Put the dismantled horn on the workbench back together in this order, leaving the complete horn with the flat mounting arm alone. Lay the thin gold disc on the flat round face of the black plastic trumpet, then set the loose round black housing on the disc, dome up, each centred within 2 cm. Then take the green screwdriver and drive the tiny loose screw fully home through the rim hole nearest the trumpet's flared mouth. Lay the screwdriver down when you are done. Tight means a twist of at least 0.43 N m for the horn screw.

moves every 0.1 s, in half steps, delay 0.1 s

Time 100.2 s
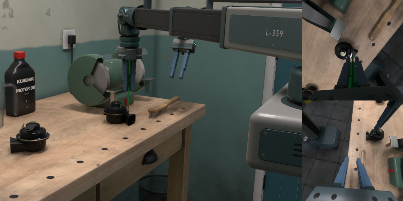C513 R527564639478587455410500544024e550509643 L486572614500600501598500520014e496509590

L502496497500500500500
R502500497 L502500497
R502506497 L501506498
R500504497 L500504497
hold
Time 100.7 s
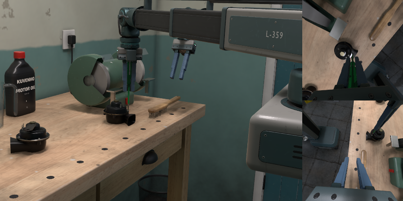C513 R528565638478587455410500544024e550511643 L486573614500600501598500520014e496511590

hold
hold
L500498497500550500500
L500498497500600500500
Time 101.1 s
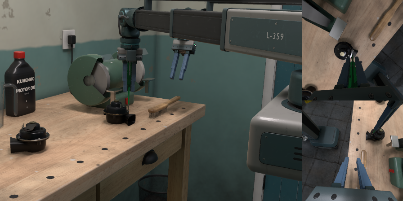C513 R527565638478587455410500544024e550511643 L486573614500600501599500515014e496511590

L500498497500616500500
L500498497500618500500
L501498496500618500500
L501498496498618499500
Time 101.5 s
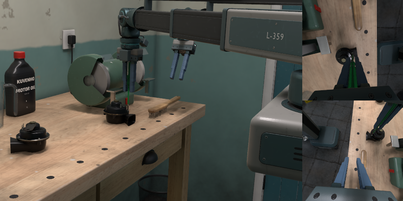C513 R527565638478587455410500544024e550511643 L486573613500600501582500443014e496511590

L500498497498618499500
L500498497498618499500
L501498496498620499500
L501498496498620499500
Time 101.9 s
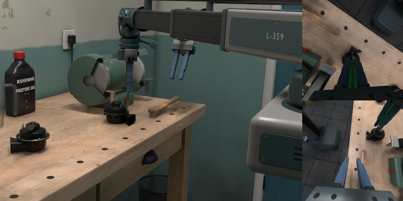C513 R527565638478587455410500544024e550511643 L486573613500600500496500400014e496511590

L500498497498618499500
L498498496498618499500
L498498496498618499500
L500498497497618498500
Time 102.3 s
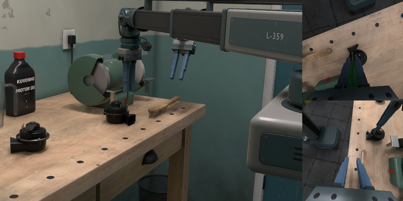C513 R527565638478587455410500544024e550511643 L486573613499600500427500432014e496511590

L500498497497620498500
L500498497498620499500
L500498497498618499500
L500498497498618499500
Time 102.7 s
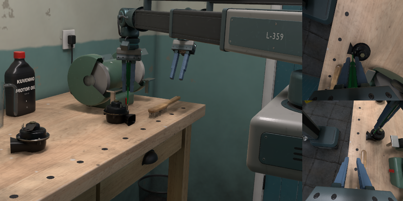C513 R527565639478587455410500544024e550511643 L485573613500600500403500525014e495511590

L500498497498618499500
L500498497498618499500
L500498497497618500500
L500498497499618502500
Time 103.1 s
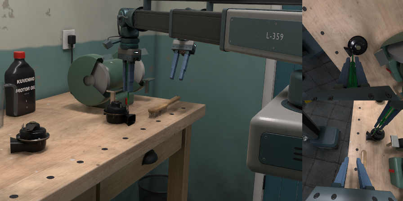C513 R527565638478587455410500544024e550511643 L485573614500600500449500586014e495511590

L500498497500620500500
L500498497500620500500
L500498497500618500500
R501498498 L500498497499610502500
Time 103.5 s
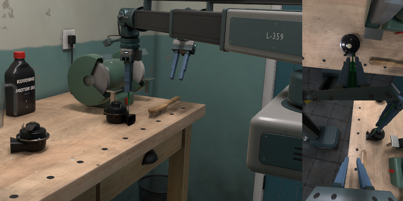C513 R527565638478587455410500544024e550511643 L486573614500600501545499589014e495511590

L500498497499570502500
L500498497
L500498497500504500500
hold
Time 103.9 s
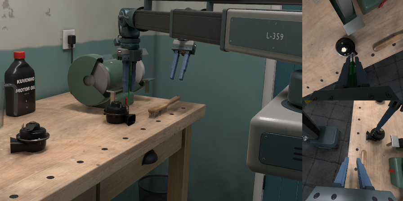C513 R528565639478587455410500544024e550511643 L486573614500600500578500563014e496511590

hold
R500494497 L500494497
R500490497 L500490497
L500490497
R502492497
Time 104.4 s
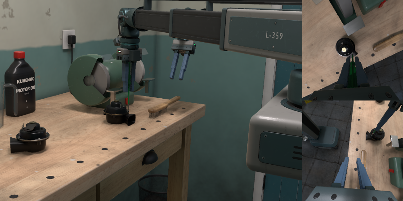C513 R527565639478587455410500544024e550510643 L486573614500600500578500563014e496510590

hold
hold
L500494497500450500500
L500494497500402500500
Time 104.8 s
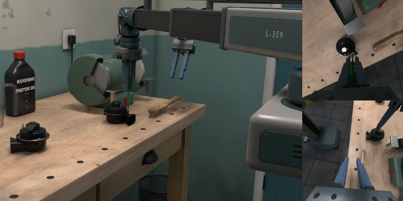C513 R527564639478586455410500544024e550510643 L486573614500600500574500567014e496510590

L500494497502386501500
L499494494502384501500
L499494494500382500500
L500494497500382500500
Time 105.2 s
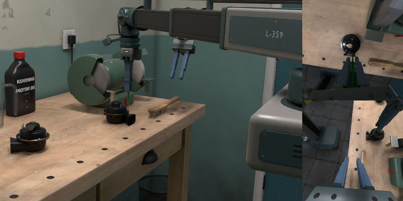C513 R527564639478586455410500544024e550510643 L485573613500600500497500600014e495510590

L500494497499384502500
L501494496499384502500
L502494494500382500500
L504494495502382501500
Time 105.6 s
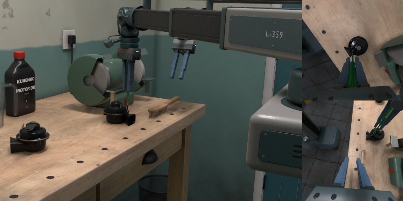C513 R527564639478586455410500544024e550510643 L485573613500600499420500560014e495510590

L502494497502384501500
L502494497500384500500
L501494496500382500500
L502494497500382500500
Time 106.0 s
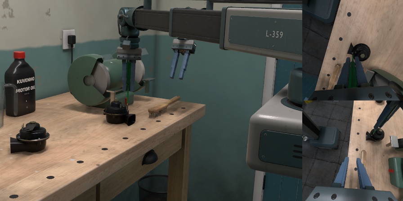C513 R527564639478586455410500544024e550510643 L486573613500600499403500476014e495510590

L502494497502384501500
L502494497502384501500
L503494500500382500500
L503494500500382500500
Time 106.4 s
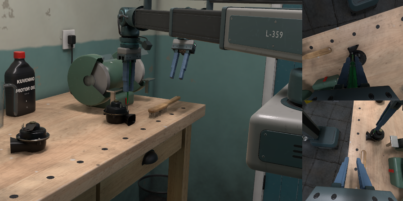C513 R527564639478586455410500544024e550510643 L486573613500600500448500415014e496510590

L503494500502384501500
L501494498502384501500
L501494498500382500500
L501494498500382500500
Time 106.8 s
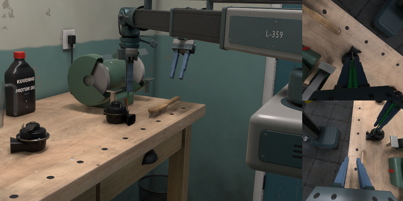C513 R527564639478586455410500544024e550510643 L486573613500600500544500410014e496510590

L501494498502384501500
L500494500502384501500
L500494500500382500500
L498494499500390500500
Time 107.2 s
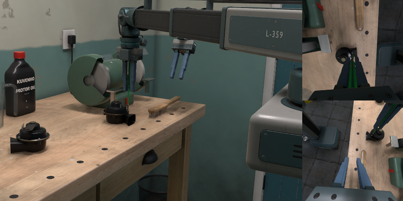C513 R527564639478586455410500544024e550510643 L486573614500600500598500478014e496510590

L500494497502432501500
hold
hold
L501494498500500500500
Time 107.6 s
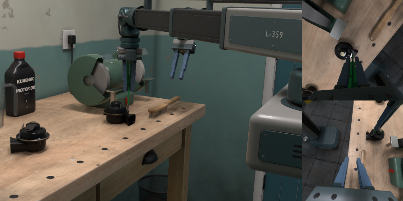C513 R527564639478586455410500544024e550510643 L486573614500600501598500519014e496510590

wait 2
R500498497 L501498496
R500500497 L501500496
R502500497 L500500497
R502498497
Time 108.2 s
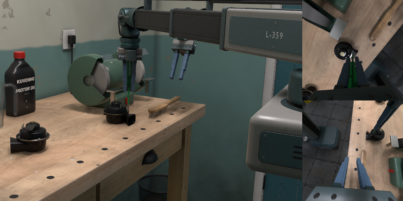C513 R527565639478586455410500544024e550510643 L486573614500600501598500519014e496510590

hold
hold
hold
L501496498500550500500
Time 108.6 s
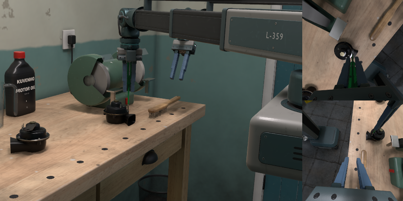C513 R528565639478587455410500544024e550510643 L486573614500600501598500519014e496510590

L502496497500598500500
L502496497500616500500
L501496496500618500500
L501496496498618499500
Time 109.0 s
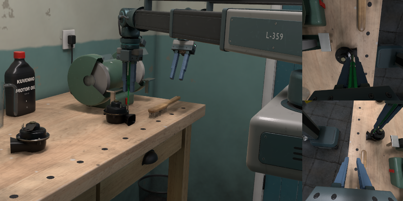C513 R527565639478587455410500544024e550510643 L486573613500600500582500442014e496510590

L501496496498618499500
L501496496500618500500
L501496496500618500500
L501496496498618499500
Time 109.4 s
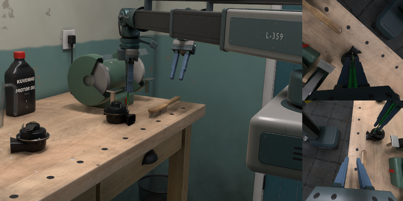C513 R527565639478587455410500544024e550511643 L486573613500600501507501400014e496511590

L501496496498618499500
L499496494498618499500
L498496496498620499500
L500496497498620499500
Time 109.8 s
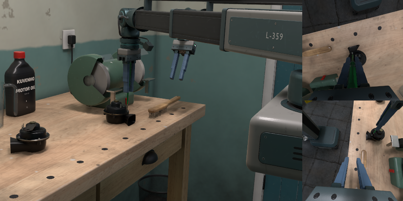C513 R528565639478587455410500544024e550511643 L486573613500600500427500432014e495511590

L500496497498618499500
L500496497498618499500
L500496497500618500500
L500496497500618500500
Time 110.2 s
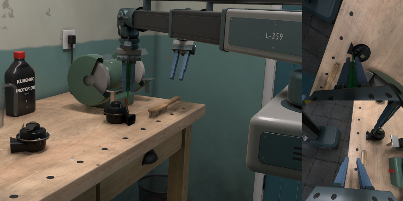C513 R527565639478587455410500544024e550511643 L485574613500600500400500503014e495511590

L500496497500618500500
L500496497497618500500
L500496497499618502500
L501496498500618500500
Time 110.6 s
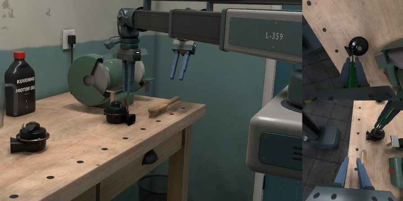C513 R528565639478587455410500544024e550511643 L485574613500600500440500580014e495511590

L501496498500618500500
L501496498500618500500
L501496498500618500500
L501496498500618500500
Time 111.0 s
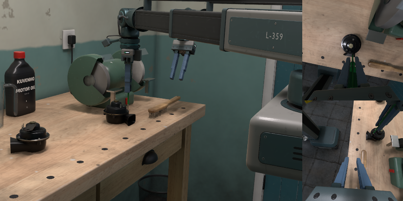C513 R527565639478587455410500544024e550511643 L485574614500600500535500594014e496511590

L502496497500610500500
L502496497500568500500
L501496498500524500500
hold
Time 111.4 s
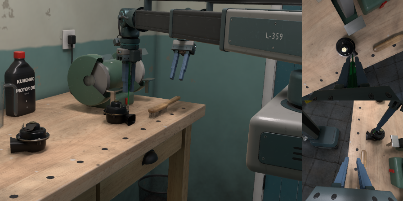C513 R527565639478587455410500544024e550511642 L486574614500600501577500564014e496511590

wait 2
R500494497 L501494498
R500492497 L502492497
R501492498 L501492496
hold
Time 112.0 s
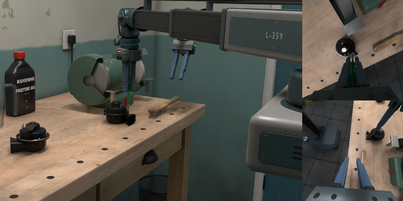C513 R527565639478586455410500544024e550510643 L486573614500600500578500563014e496510590

hold
L501494498500450500500
L500494497500400500500
L500494497500384500500
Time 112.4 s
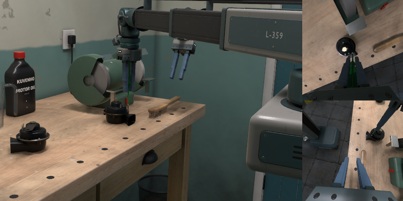C513 R527565639478586455410500544024e550510643 L486573614500600500558500581014e496510590

L498494496500384500500
L498494496500384500500
L501494496499384502500
L501494496499384502500
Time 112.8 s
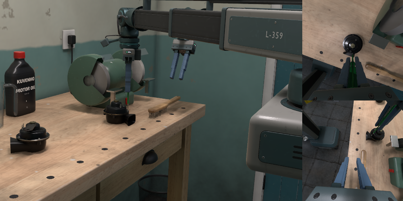C513 R527565639478586455410500544024e550510643 L485573613500600500474500597014e495510590

L501494496502382501500
L501494496502382501500
R501494496 L501494496500384500500
L502494497500384500500
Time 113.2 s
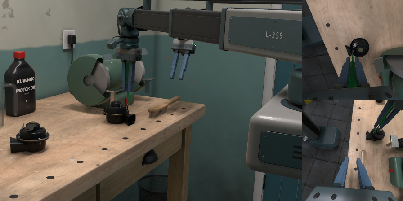C513 R527565639478586455410500544024e550510643 L485573613500600500409500541014e495510590

L502494497500382500500
L504496495500382500500
L502496497502384501500
L502496497502384501500
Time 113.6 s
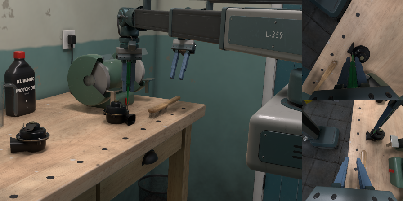C513 R527565639478586455410500544024e550510643 L486573613500600500411500454014e495510590

L504496498500382500500
L503496500500382500500
L501496498500384500500
L501496498500384500500
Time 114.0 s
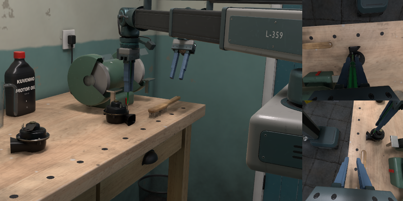C513 R527565639478586455410500544024e550510643 L486573613500600500480500402014e496510590

L501496498502382501500
L503496500502382501500
L503496500500384500500
L501496498500384500500
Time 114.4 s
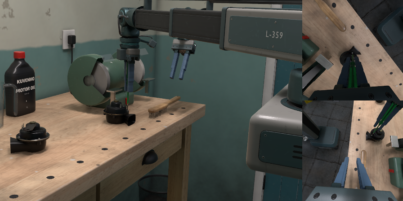C513 R527565639478586455410500544024e550510643 L486573613500600500554500416014e496510590

L498496499502382501500
L498496499502382501500
L500496497500392500500
L501496498500432500500
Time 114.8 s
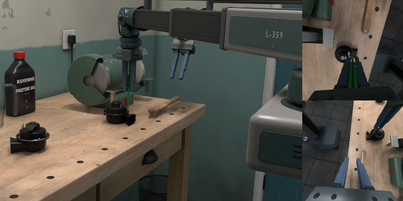C513 R527565639478586455410500544024e550510643 L486573614500600501600500500014e496510590

hold
hold
hold
R501496498 L500496497500500500500
R501500498 L500500497
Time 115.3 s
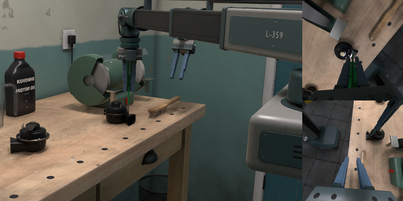C513 R527565639478587455410500544024e550510643 L486573614500600500598500519014e496510590

R500502497 L501502496
L502500497
hold
R501498498
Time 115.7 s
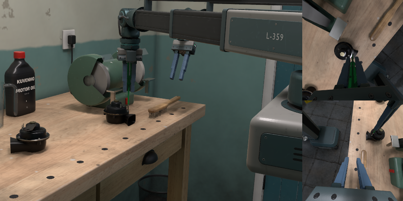C513 R528565638478587455410500544024e550511643 L486574614500600501598500520014e496511590

R501498498
hold
L500498497500514500500
L502498497500560500500
L502498497498600499500
L501498496498616499500
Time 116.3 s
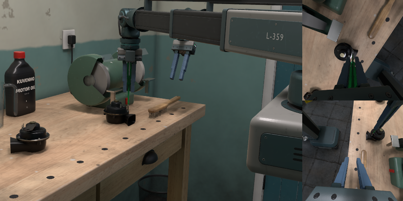C513 R528565639478587455410500544024e550511643 L486574614500600501599500490014e496511590

L501498496498618499500
L501498496500618500500
L501498496500618500500
L499498494498618499500
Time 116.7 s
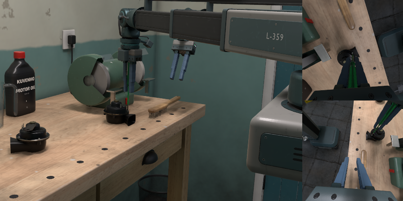C513 R528565639478587455410500544024e550511643 L486574613500600501555501416014e496511590

L499498494498618499500
L499498494498618499500
L498498496498618499500
L498498496498620499500
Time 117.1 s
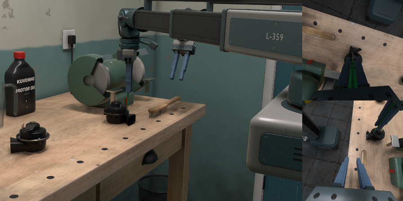C513 R528565639478587455410500544024e550511643 L486574613500600500470500405014e495511590

L498498496500620500500
L500498497500618500500
L500498497499618502500
L498498499497618500500
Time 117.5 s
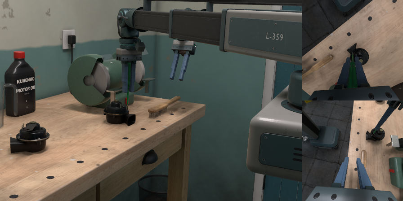C513 R528565638478587455410500544024e550511643 L486574613500600500407500464014e495511590

L498498499498618499500
L498498499498618499500
L498498499500620500500
L498498499500620500500
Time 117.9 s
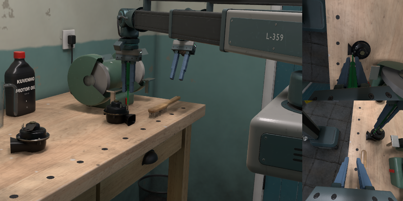C513 R528565638478586455410500544024e550511643 L485574613500600500413500550014e495511590

L500498497500618500500
L501498498500618500500
L501496498500618500500
L501496498500618500500
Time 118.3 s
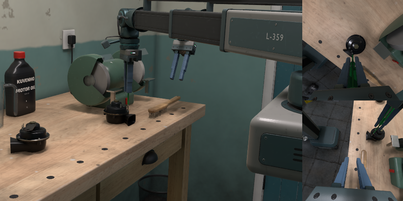C513 R528565639478586455410500544024e550511643 L485574613500600500484500599014e495511590

L501496498500618500500
L501496498500618500500
L501496498500604500500
L501496498500560500500
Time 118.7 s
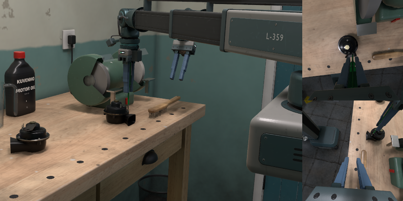C513 R528565639478586455410500544024e550511643 L486574614500600501566500575014e495511590

L501496498500520500500
hold
hold
hold
